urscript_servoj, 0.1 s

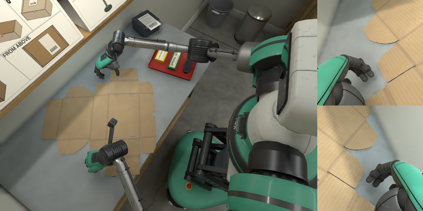R joints 66 20 -42 54 47 -69 -4, 678 -175 43, -15 -5 -99, 91 38 -16, 59, tips 15 10 124, 24 84 125, 6 84 125, -10 40 66, -22 39 60. L joints 47 42 -45 106 31 -91 64, 528 204 44, -14 -6 -99, -92 -37 16, 59, tips 15 -10 124, 24 -84 125, 6 -84 125, -10 -40 66, -22 -39 60. Torso joints 241. Base. Camera 318 268 814, 9 -42 -90, -95 -31 5
servoj([1.1503, 0.3447, -0.7348, 0.9433, 0.8275, -1.2107, -0.0730]) # right
rq_move(97) # right
set_thumb([0.015, 0.010, 0.124]) # right
set_index([0.024, 0.084, 0.125]) # right
set_middle([0.006, 0.084, 0.125]) # right
set_ring([-0.010, 0.040, 0.066]) # right
set_little([-0.022, 0.039, 0.060]) # right
servoj([0.8130, 0.7379, -0.7896, 1.8482, 0.5473, -1.5917, 1.1090]) # left
rq_move(97) # left
set_thumb([0.015, -0.010, 0.124]) # left
set_index([0.024, -0.084, 0.125]) # left
set_middle([0.006, -0.084, 0.125]) # left
set_ring([-0.010, -0.040, 0.066]) # left
set_little([-0.022, -0.039, 0.060]) # left
set_torso([0.241])
set_base([0.000, 0.000, 0.0000])

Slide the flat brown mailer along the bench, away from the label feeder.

servoj([1.1064, 0.3636, -0.7326, 0.9718, 0.8234, -1.1878, -0.0705]) # right
rq_move(96) # right
set_little([-0.021, 0.039, 0.059]) # right
servoj([0.7748, 0.7410, -0.8034, 1.8486, 0.5197, -1.5575, 1.1259]) # left
set_little([-0.021, -0.039, 0.059]) # left
set_base([0.000, 0.000, 0.0001])
